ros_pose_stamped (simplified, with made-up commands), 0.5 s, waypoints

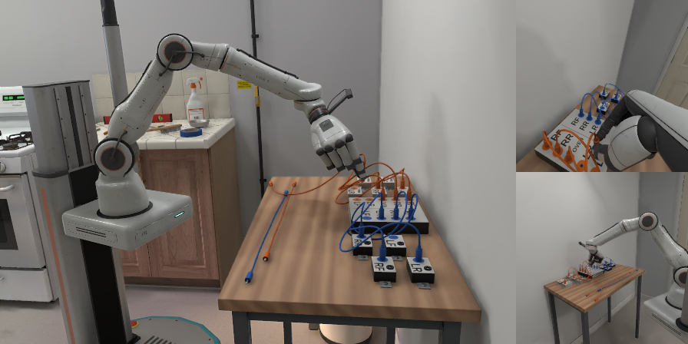R 732 270 983, 45 13 -88, 44 -89 10, 0, tips 20 51 176, 24 78 176, 9 64 89, -15 61 79, -32 59 72. Base. Camera 1088 -894 1347, -49 83 -28, 87 50 -6
pose: {position: {x: 0.7321, y: 0.2697, z: 0.9834}, orientation: {x: -0.942, y: -0.232, z: -0.241, w: 0.007}}
gripper: {position: 0.0000}
thumb: {thumb_x: 0.0204, thumb_y: 0.0506, thumb_z: 0.1764}
index: {index_x: 0.0237, index_y: 0.0783, index_z: 0.1761}
middle: {middle_x: 0.0091, middle_y: 0.0638, middle_z: 0.0886}
ring: {ring_x: -0.0147, ring_y: 0.0608, ring_z: 0.0791}
little: {little_x: -0.0317, little_y: 0.0592, little_z: 0.0719}
base: {forward: 0.0000, left: 0.0000, turn_left: 0.000}

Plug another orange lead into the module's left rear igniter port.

pose: {position: {x: 0.7443, y: 0.2928, z: 0.9394}, orientation: {x: -0.941, y: -0.168, z: -0.288, w: 0.052}}
thumb: {thumb_x: 0.0224, thumb_y: 0.0656, thumb_z: 0.1714}
index: {index_x: 0.0247, index_y: 0.0693, index_z: 0.1731}
middle: {middle_x: 0.0096, middle_y: 0.0632, middle_z: 0.0898}
ring: {ring_x: -0.0143, ring_y: 0.0616, ring_z: 0.0787}
little: {little_x: -0.0307, little_y: 0.0591, little_z: 0.0723}
base: {forward: 0.0004, left: 0.0000, turn_left: 0.000}
